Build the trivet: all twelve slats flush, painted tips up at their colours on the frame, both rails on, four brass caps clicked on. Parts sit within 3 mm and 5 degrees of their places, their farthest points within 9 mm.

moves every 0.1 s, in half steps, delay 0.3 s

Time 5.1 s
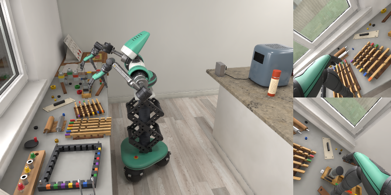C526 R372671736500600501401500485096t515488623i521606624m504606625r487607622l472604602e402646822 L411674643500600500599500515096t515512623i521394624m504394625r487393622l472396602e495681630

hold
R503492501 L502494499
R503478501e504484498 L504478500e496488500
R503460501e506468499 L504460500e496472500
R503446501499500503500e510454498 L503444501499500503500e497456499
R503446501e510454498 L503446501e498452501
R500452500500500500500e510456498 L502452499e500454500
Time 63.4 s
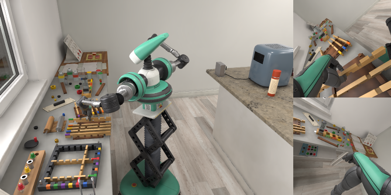C526 R490659775500600500407500537096t515488623i521606624m504606625r487607622l472604602e580659752 L395724617500600500510500400000t515463624i516442625m507456565r490459558l479460552e450650535

L483498369499448498500r499499499l500499500
L483500369499448498500
L483500369500448500500
L483500369498448501500
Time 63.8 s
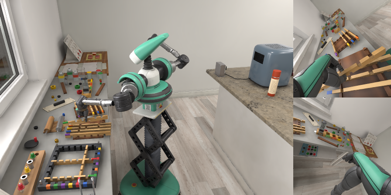C526 R490659775500600500407500537096t515488623i521606624m504606625r487607622l472604602e580659752 L392716596500600501538501408000t515463624i516442625m507455563r490458557l478459551e470646532

L483500369498448501500
L483500369499448498500
L482498372499448498500
L482498372498448501500
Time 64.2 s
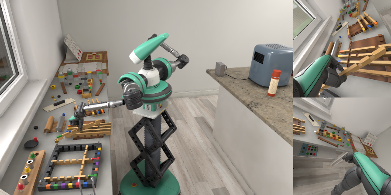C526 R490659775500600500407500537096t515488623i521606624m504606625r487607622l472604602e580659752 L388716568500600500570500429000t515463624i516442625m507455563r489458556l478458551e482643533

L483500369498448501500
L483500369498448501500
L482500372498448501500
L483504378498450501500
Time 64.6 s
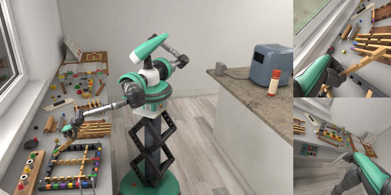C526 R490659775500600500407500537096t515488623i521606624m504606625r487607622l472604602e580659752 L384716541500600501592500460000t515463624i516442625m507455563r489458556l478458551e485642534

L485526412497464499500
L490544450497478499500
L493536481
L498514496
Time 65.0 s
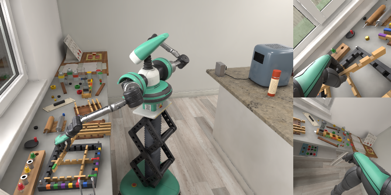C526 R490659775500600500407500537096t515488623i521606624m504606625r487607622l472604602e580659752 L381717514500600501600500496000t515463624i516442625m507455563r489458556l478458551e481641534

hold
hold
hold
hold
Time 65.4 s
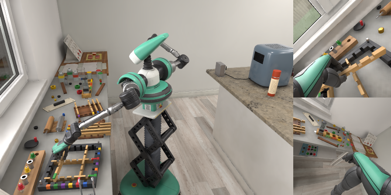C526 R490659775500600500407500537096t515488623i521606624m504606625r487607622l472604602e580659752 L380723507500600500600500506000t515463624i516442625m507455563r489458556l478458551e477643533

L498500501
L498500501
L498500501
hold
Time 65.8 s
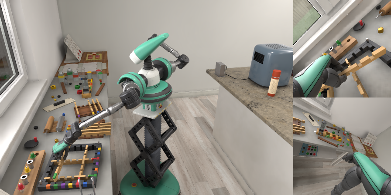C526 R490659775500600500407500537096t515488623i521606624m504606625r487607622l472604602e580659752 L380723507500600500600500506000t515463624i516442625m507455563r489458556l478458551e477643533

hold
L498508501500496504500
L498516501502492508500
L501516502501494506500t502492498
L500512500
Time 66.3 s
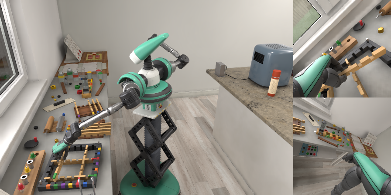C526 R490659775500600500407500537096t515488623i521606624m504606625r487607622l472604602e580659752 L380723507500600500600500506000t515463624i516442625m507455563r489458556l478458551e477643533

L500512500
L500512500
hold
hold
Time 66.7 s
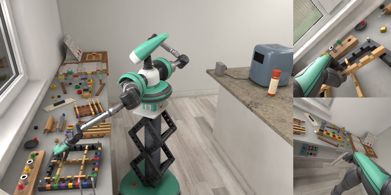C526 R490659775500600500407500537096t515488623i521606624m504606625r487607622l472604602e580659752 L379726507496600500599504509000t515464624i516442625m507455563r489458556l478458551e477644533

hold
hold
hold
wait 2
L502498499
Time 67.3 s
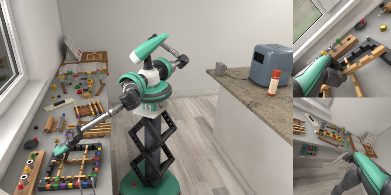C526 R490659775500600500407500537096t515488623i521606624m504606625r487607622l472604602e580659752 L379728507496600500600504509000t515464624i516442625m507455563r489458556l478458551e477644533

L504498498
L504500500
L503504501
L500504500
L496502500
L496502500
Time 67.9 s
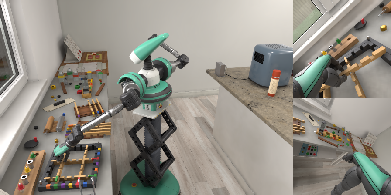C526 R490659775500600500407500537096t515488623i521606624m504606625r487607622l472604602e580659752 L380728507496600500600504509000t515464624i516442625m507455563r489458556l478458551e478644533

L497504499
L500506500
L500508500
L501510502
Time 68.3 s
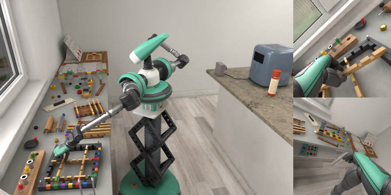C526 R490659775500600500407500537096t515488623i521606624m504606625r487607622l472604602e580659752 L379728507496600500600504509000t515464624i516442625m507455563r489458556l478458551e477645533

L501510502
L501510502
L500512500
L500512500
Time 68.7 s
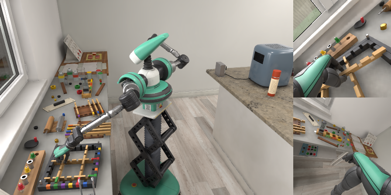C526 R490659775500600500407500537096t515488623i521606624m504606625r487607622l472604602e580659752 L379730507496600500600504509000t515464624i516442625m507455563r489458556l478458551e477646532

L500510500
L500508500
L500504500
hold
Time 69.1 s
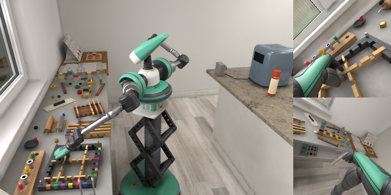C526 R490659775500600500407500537096t515488623i521606624m504606625r487607622l472604602e580659752 L379733507496600500599504509000t515464624i516442625m507455563r489458556l478458551e476647532

hold
L500502500t501493498i501506498
Lt500498500i500502500
Lt500501500i500499500
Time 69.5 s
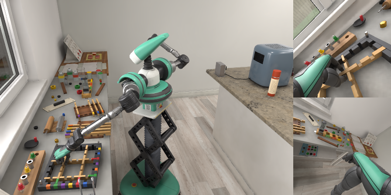C526 R490659775500600500407500537096t515488623i521606624m504606625r487607622l472604602e580659752 L379733507496600500599504509000t515464624i516442625m507455563r489458556l478458551e476647532

L500500500t500501500i500499500
L500488500t500502500i500498500
L501472502t500503500i499498500
L500448509501500497500t500504500i499497500e503462507
L499432527499504494500m500500502r500502502l500501501
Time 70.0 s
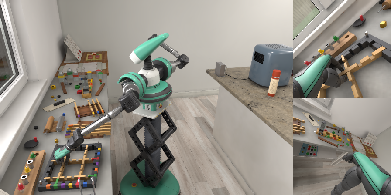C526 R490659775500600500407500537096t515488623i521606624m504606625r487607622l472604602e580659752 L379733507496600500600504509003t515465625i516441626m507455563r489458556l478458551e476647532

L501444568499510494500i500498500m500500504r500502506l501502505
L500466608501514497500m500501504r500500505l500501503
L500484628500518500500m499501507r500500503l501501505
L500494632500520500500m499500504r500500502l501501504
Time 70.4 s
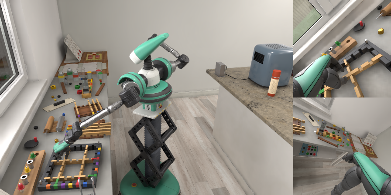C526 R490658775500600500407500537096t515488623i521606624m504606625r487607622l472604602e580659752 L379722511499600499600501507008t515469625i515438626m507455564r490459557l478459552e477640534

L500500632500524500500m500499504r500500502
L500500632502528499500m500500502r500500502
L502500632502534499500m500500502r500500502l500500501
L503500633502540499500m500500502r500500502e471490505
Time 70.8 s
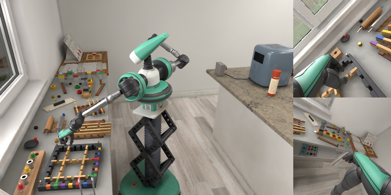C526 R490659775500600500407500537096t515488623i521606624m504606625r487607622l472604602e580659752 L380720538500600499600500494008t515470625i515437626m506456570r490459563l479461558e476628538

L503500633500546500500m500500502e470506497
L502500632500552500500r500501501e470526488
L500502632502556499500
L500502632502560499500
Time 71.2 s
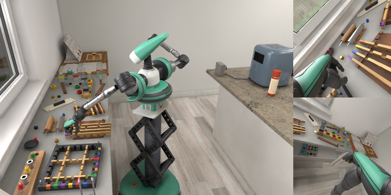C526 R490658775500600500407500537096t515488623i521606624m504606625r487607622l472604602e580659752 L381720566500600500595500469008t515470625i515437626m506456573r490459565l478461559e471622541

L502500632502564499500
L503500629500566500500
L502500623500566500500
L502500616502566499500
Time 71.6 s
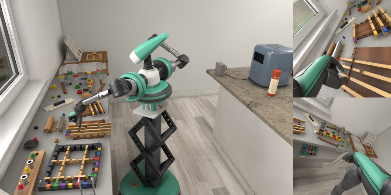C526 R490659775500600500407500537096t515488623i521606624m504606625r487607622l472604602e580659752 L382720594500600500574500433008t515470625i515437626m506456574r490460566l478461559e463629538

L501500610502566499500
L503500605502564499500
L502500598500564500500
L502500594500566500500
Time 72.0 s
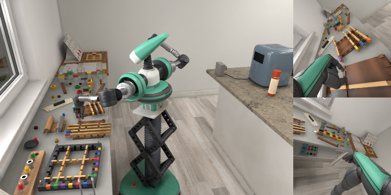C526 R490659775500600500407500537096t515488623i521606624m504606625r487607622l472604602e580659752 L382720619500600500534500406008t515470625i515437626m506456574r490460566l478461559e446643537

L502500590500566500500
L502500585500566500500
L501500583500566500500
L502498581500566500500
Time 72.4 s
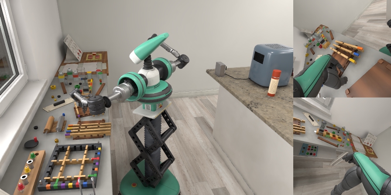C526 R490659775500600500407500537096t515488623i521606624m504606625r487607622l472604602e580659752 L383720639500600500487500401008t515470625i515437626m506456574r490460566l478461559e427659546

L502500579500566500500e441538609
L502500579500566500500
L502500579500566500500
L504504575500562500500
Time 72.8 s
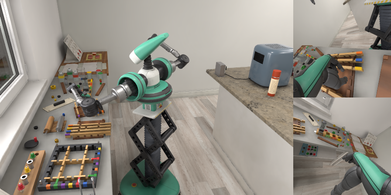C526 R490659775500600500407500537096t515488623i521606624m504606625r487607622l472604602e580659752 L383720657500600500442500418008t515470625i515437626m506456574r490460566l478461559e412673565

L504520560500550500500
L502534541500534500500
L500528520500518500500
hold
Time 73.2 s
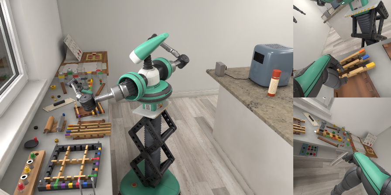C526 R490659775500600500407500537096t515488623i521606624m504606625r487607622l472604602e580659752 L384721673500600500412500453008t515470625i515437626m506456574r490460566l478461559e403678590

hold
hold
L499512498
L499524498498498501500
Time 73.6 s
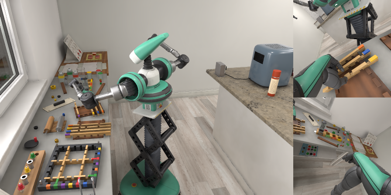C526 R490659775500600500407500537096t515488623i521606624m504606625r487607622l472604602e580659752 L384725676500600500407500464008t515470625i515437626m506456574r490460566l478461559e402680600

L501528497
L501522497
L499520498
L500518500
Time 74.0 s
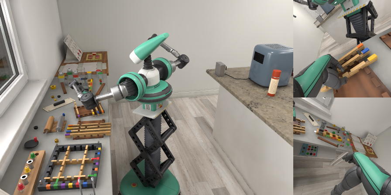C526 R490659775500600500407500537096t515488623i521606624m504606625r487607622l472604602e580659752 L384728676500600500407500463008t515470625i515437626m506456574r490460566l478461559e402681600

L500512500
hold
hold
hold
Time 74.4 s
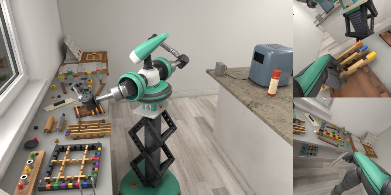C526 R490659775500600500407500537096t515488623i521606624m504606625r487607622l472604602e580659752 L384733676500600499407500463008t515470625i515437626m506456574r490460566l478461559e403682600

Lt500494500i500506500
hold
Lt500494500i501506500
Lt500494500i501505500
Lt500496498i501505498
Lt501492497i502509496m500500497r500499498l501500498
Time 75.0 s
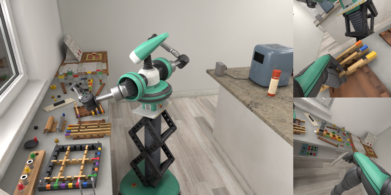C526 R490659775500600500407500537096t515488623i521606624m504606625r487607622l472604602e580659752 L384733676500600500407500463002t515466625i516441626m506456574r490460566l478461559e403682600

Lt501491496i502511496r500500497
Lt501490497i501510497m500500497l501500497
Lm500500497r500500497
Lm500500497r500500497l501500498
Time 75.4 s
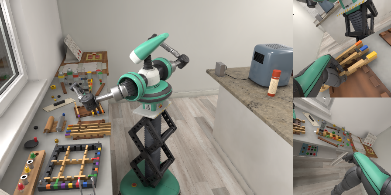C526 R490659775500600500407500537096t515488623i521606624m504606625r487607622l472604602e580659752 L384733676500600500407500463000t515464625i516442626m506456573r490460565l479461559e403682600

Lm500500497r500500497l500500498
hold
L500492500m500500497r500499497l500500498
L500480500e496486495
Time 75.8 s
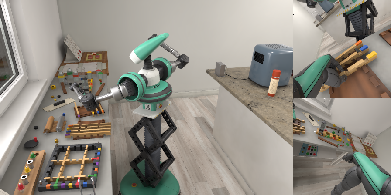C526 R490659775500600500407500537096t515488623i521606624m504606625r487607622l472604602e580659752 L384733676500600500407500463000t515464624i516443626m506456569r490460561l479461556e403682600

L500464500m500500497r500499498l500499498
L500454500
L500442500m500499498r500499498
L502434499
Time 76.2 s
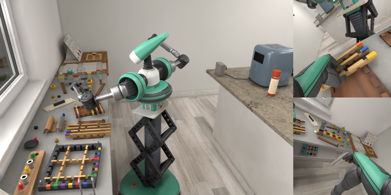C526 R490659775500600500407500537096t515488623i521606624m504606625r487607622l472604602e580659752 L384730676500600500407500463000t515464624i516443626m507456566r490459558l479460553e402681600

L500444500m500499499r500499499l500499499
L500472500
L501492502502500499500
Lr499499499
